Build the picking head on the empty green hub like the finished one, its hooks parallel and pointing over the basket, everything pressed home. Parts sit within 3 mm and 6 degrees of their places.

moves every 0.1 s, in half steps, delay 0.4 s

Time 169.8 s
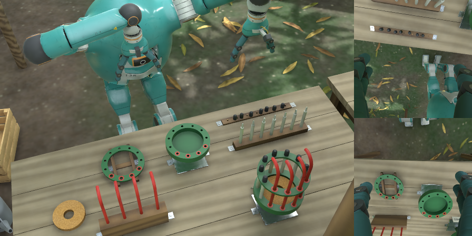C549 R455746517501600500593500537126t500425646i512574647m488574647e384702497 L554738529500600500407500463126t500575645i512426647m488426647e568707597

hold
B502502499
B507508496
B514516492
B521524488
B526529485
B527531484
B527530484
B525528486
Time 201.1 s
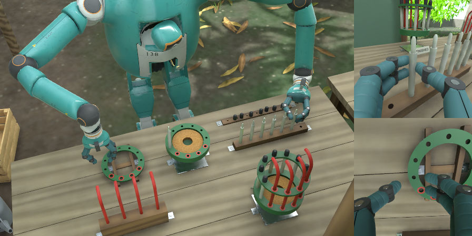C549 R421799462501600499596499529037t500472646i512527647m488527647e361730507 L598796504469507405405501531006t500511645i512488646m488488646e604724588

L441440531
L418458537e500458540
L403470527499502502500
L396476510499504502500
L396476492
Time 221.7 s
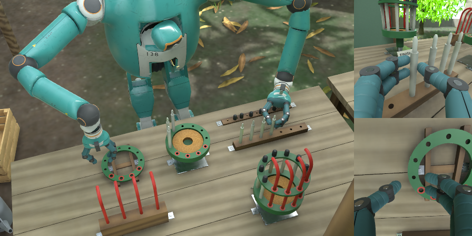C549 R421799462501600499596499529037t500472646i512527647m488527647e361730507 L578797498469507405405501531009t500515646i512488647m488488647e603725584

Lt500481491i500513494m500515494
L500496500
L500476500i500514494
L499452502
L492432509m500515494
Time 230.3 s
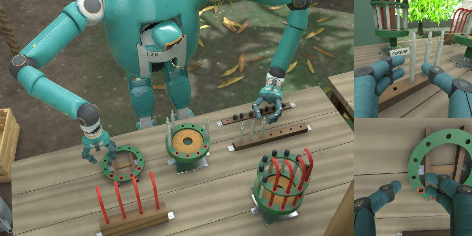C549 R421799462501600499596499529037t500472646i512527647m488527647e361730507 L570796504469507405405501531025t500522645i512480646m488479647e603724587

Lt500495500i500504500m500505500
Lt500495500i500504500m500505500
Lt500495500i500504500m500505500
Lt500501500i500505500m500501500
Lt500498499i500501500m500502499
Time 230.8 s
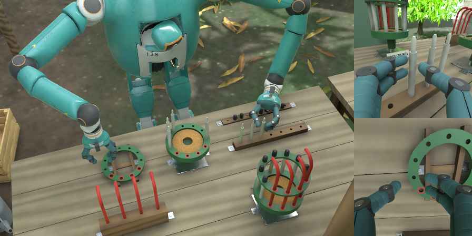C549 R421799462501600499596499529037t500472646i512527647m488527647e361730507 L567797495469507405405501531014t500516645i512484646m488485647e602727582

Lt500491496i500505498m500507497
Lt500483493i500509496m500512495
Lt500480490i500513494m500515493
hold
L500496500i500514494m500516493
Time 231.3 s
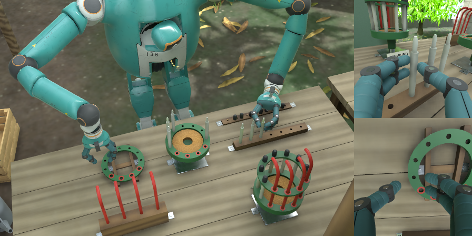C549 R421799462501600499596499529037t500472646i512527647m488527647e361730507 L567797495469507405405501531009t500514646i512488647m488488647e602726582

L500478500t500482491
L499456502
L492434509e509448523
L481426518
L460436537
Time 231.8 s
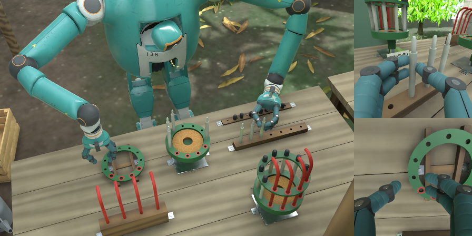C549 R421799462501600499596499529037t500472646i512527647m488527647e361730507 L567796495469507405405501531006t500511645i512488646m488488646e602726582

L437454554
L421464548499502502500
L413466530499506502500
L406466511500508500500e497500479
L402466500500508500500e494504461
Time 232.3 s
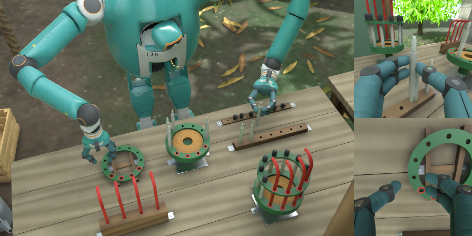C549 R421799462501600499596499529037t500472646i512527647m488527647e361730507 L561779501469507405405501531006t500511645i512488646m488488646e604714590

L399470494500508500500e491512450
L400472493500510500500e486518443
L399478491e481526428
L399488491500504500500e471540414
L397492493e459548406
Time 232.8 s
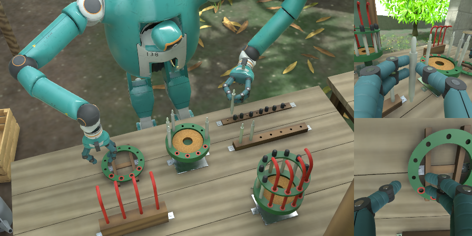C549 R421799462501600499596499529037t500472646i512527647m488527647e361730507 L536770506464507407407500536006t500511645i512488646m488488646e604713589

L399498489e448552404
L412504474e440546411
L425510458
L448512453
L471510457
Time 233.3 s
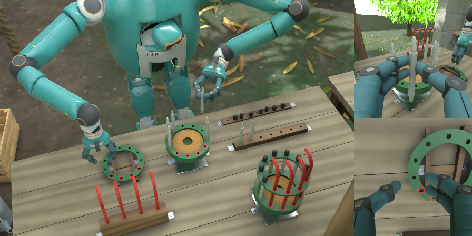C549 R421799462501600499596499529037t500472646i512527647m488527647e361730507 L509766505460507409408501540006t500511645i512488646m488488646e597722568

L490506475
L497502492
hold
hold
L498504496
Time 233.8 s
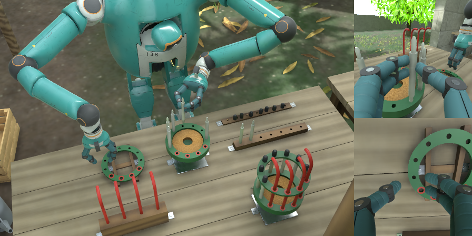C549 R421799462501600499596499529037t500472646i512527647m488527647e361730507 L494769494460507409408501540006t500511645i512488646m488488646e584731551

L497508492500500497500
L497516495
L498520499
L499516502
hold
hold
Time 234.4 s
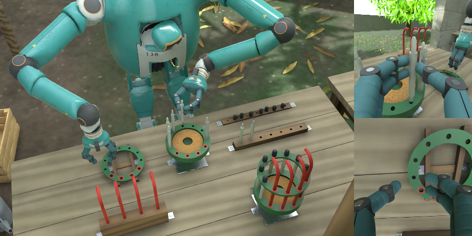C549 R421799462501600499596499529037t500472646i512527647m488527647e361730507 L493770493460507409408501540006t500511645i512488646m488488646e583731550

hold
L501512498t500473485i500522489m500523489
L501526498t500466477i500528484m500529484e494512498
L502530501501500498500
L499524502504500498500i500529484m500529484
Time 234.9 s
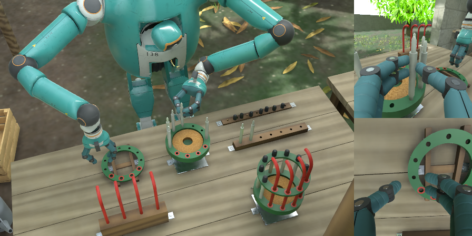C549 R421799462501600499596499529037t500472646i512527647m488527647e361730507 L493772493460507409408502540006t500511645i512488646m488488646e582734550

L502528501t500466477
L503532500507500498500
L503532500t500466476i500528485
L503530500
L504520501506498500500
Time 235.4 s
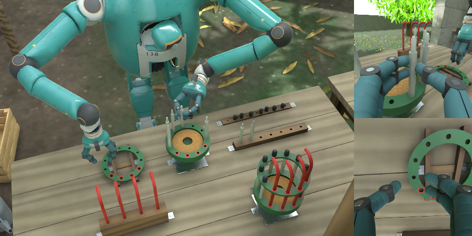C549 R421799462501600498596499529037t500472646i512527647m488527647e361730507 L493776493460507409408502540005t500510644i512489646m488489646e581735549

L504508501503498500500
L503498500
L503490500500500500500
L503490500
hold
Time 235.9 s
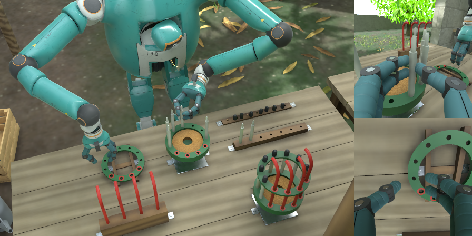C549 R421800462501600499596499529037t500472646i512527647m488527647e361731507 L493776493461507408408502540005t500510644i512489646m488489646e581736549

hold
L499496502
hold
hold
hold
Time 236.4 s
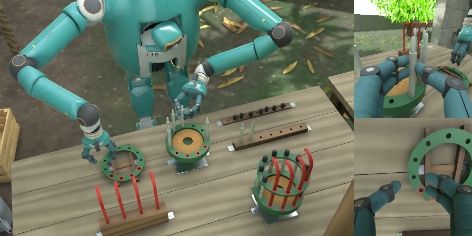C549 R421799462501600499596499529037t500472646i512527647m488527647e361730507 L493775493461507408408502540005t500510644i512488646m488489646e582736550

L499502502
L499506502t500473484i500522489m500523489
Lt500490496i500508497m500508497
Lt500501500i500499500m500499500
Lt500502500i500498500m500498500
Lt500503500i500497500m500497500
Lt500503500i500497500m500497500
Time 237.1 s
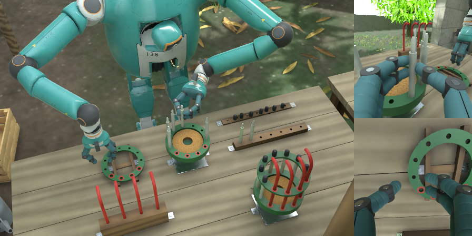C549 R421799462501600499596499529037t500472646i512527647m488527647e361730507 L493775493461507408408502540005t500510644i512488646m488488646e582736550

hold
Lt500502500m500498500
Lt500502500i500499500
Lt500503500
L503502503t500505501i500497500m500497500e500492497
L511502520t500505501i500496500m500496500
L521500540t500504500
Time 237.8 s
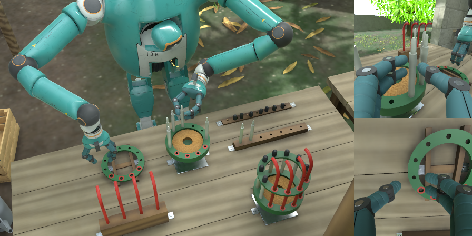C549 R421799462501600499596499529037t500472646i512527647m488527647e361730507 L493775493461507408408502540015t500516645i512483647m488483647e582736550

L547508549
L573514545500498500500
L590522531500496500500e553476567
L598526516500496500500e547468565
L601526509500496500500e541466565
L601526509502496501500e534470564
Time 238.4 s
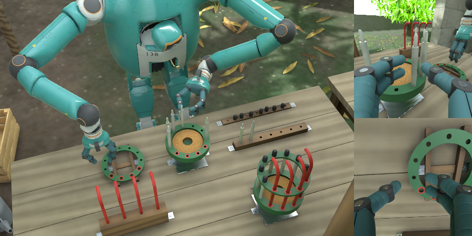C549 R421799462501600499596499529037t500472646i512527647m488527647e361730507 L498776500461507408408502540025t500522645i512480647m488480647e586735555

L598526509502496501500e527472558
L601526509500496500500e521476552
L601524509499496502500e517478547
L600528507500494500500e513486537
L595534498500494500500e506494524
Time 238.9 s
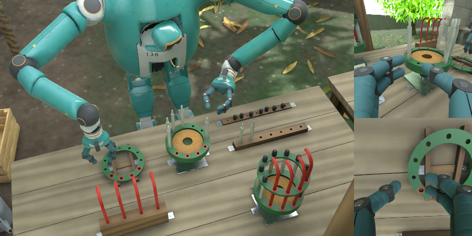C549 R421799462501600499596499529037t500472646i512527647m488527647e361730507 L525782504464507407407501536026t500522645i512479647m488479647e599727573

L586538487e500506506
L561538476500498500500
L532534472
L513516479
hold
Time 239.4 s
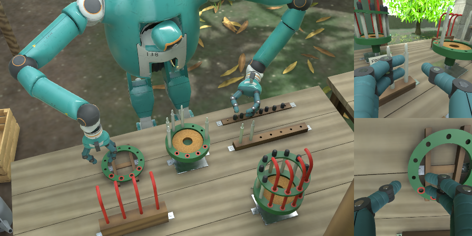C549 R421799462501600499596499529037t500472646i512527647m488527647e361730507 L549789506468507406405501533026t500522645i512479647m488479647e603723584

hold
hold
L493500481
L486500461t500496500i500505500m500505500
L484498454m500506500
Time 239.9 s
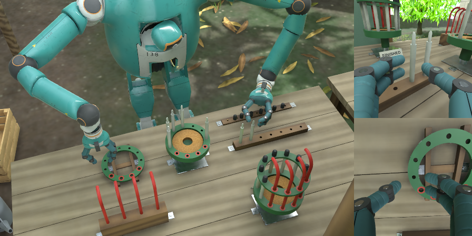C549 R421799462501600499596499529037t500472646i512527647m488527647e361730507 L560797501469507405405501532026t500522645i512479647m488479647e602726582

L487500463t500496500i500505500
L493500478t500496501i500505500m500506500
Lt500496501i500505500m500506500
Lt500495500i500505500m500506500
Lt500494500i500506500m500506500
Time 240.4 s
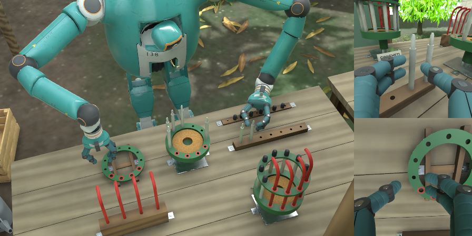C549 R421799462501600499596499529037t500472646i512527647m488527647e361730507 L558797495469507405405501531020t500520645i512482647m488482647e601727578

Lt500499499i500506499m500501499
Lt500497499i500501500m500503499
Lt500490495i500506497m500508496
Lt500482492i500510495m500513494
Lt500479490i500514493m500517493
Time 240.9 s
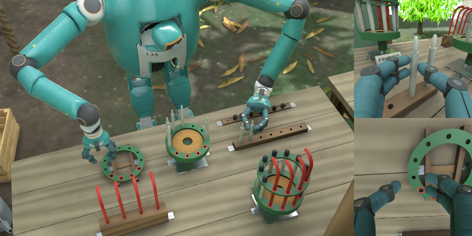C549 R421799462501600499596499529037t500472646i512527647m488527647e361730507 L557796492469507405405501531009t500515646i512488647m488489648e600728576

hold
L500496500m500516493
L500478500
L500454500e508464512
L496430505e512446523
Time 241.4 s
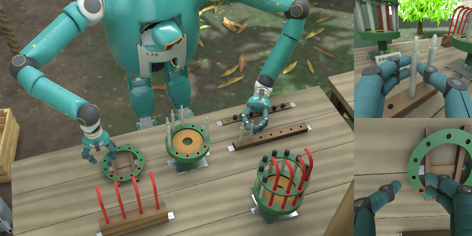C549 R421799462501600499596499529037t500472646i512527647m488527647e361730507 L557796492469507405405501531006t500513645i512490646m488490647e600728576

L491418513500502500500e514438536
L478416531500506500500e513440549
L462424547500510500500e511446555
L442434545499512502500e506460539
L424446532499510502500
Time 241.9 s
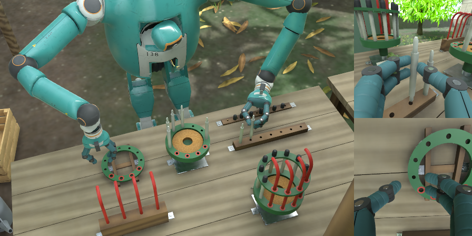C549 R421799462501600499596499529037t500472646i512527647m488527647e361730507 L557788492469507405405501531006t500513645i512490646m488490647e602721579

L410468509500506500500
L402484491
L398494483e480530416
L399498479e471534406
L413502466e465534406
